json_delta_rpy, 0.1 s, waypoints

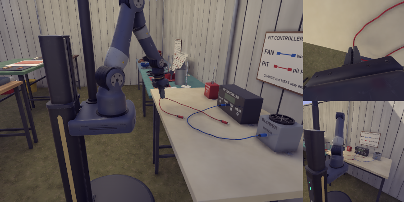R 354 210 61, 20 11 -97, 51 -86 1, 4. Base. Camera 156 -885 438, 11 93 -35, 99 -11 1

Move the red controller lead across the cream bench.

{"arm": {"position": {"x": 5.0, "y": 56.6, "z": -35.4}, "rotation": {"roll": -0.1, "pitch": 1.2, "yaw": 2.5}, "grip": 0.05}, "base": {"forward": 0.1, "left": -0.4, "turn_left": 0.0}}
